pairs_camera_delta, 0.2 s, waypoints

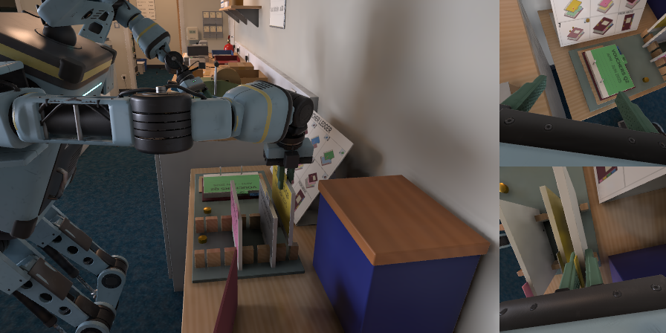R 89 44 858, -3 83 56, 99 -5 13, 10. L -165 -227 1295, 59 80 9, -38 38 -84, 110. Base. Camera 591, 1 -91 -41

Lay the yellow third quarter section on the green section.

R: position x=-10 y=-49 z=+9 rotation rx=-1.4 ry=+0.2 rz=-3.0 grip=-10 | L: position x=+0 y=+0 z=+0
